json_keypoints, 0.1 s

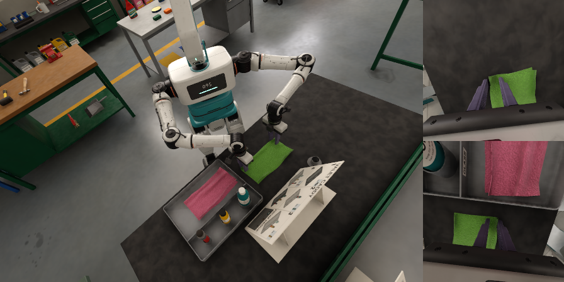R 480 39 14, 2 3 -100, -92 -40 -3, 22. L 382 262 14, 3 -1 -100, 92 39 2, 32. Base. Camera 1015 -77 1044, -61 0 -80, 28 94 -21
{"right": {"points": [477.9, 35.3, 134.1, 499.3, 47.6, 14.8, 460.5, 30.7, 13.6]}, "left": {"points": [378.5, 262.7, 133.9, 405.9, 271.9, 14.5, 357.7, 251.6, 13.4]}, "base": [0.0, 0.0, 0.000]}

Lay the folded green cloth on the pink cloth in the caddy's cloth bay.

{"right": {"points": [478.1, 35.1, 130.3, 488.0, 42.5, 10.5, 469.5, 34.5, 10.2]}, "left": {"points": [379.3, 263.4, 130.0, 391.1, 265.8, 10.1, 372.3, 257.9, 9.9]}}
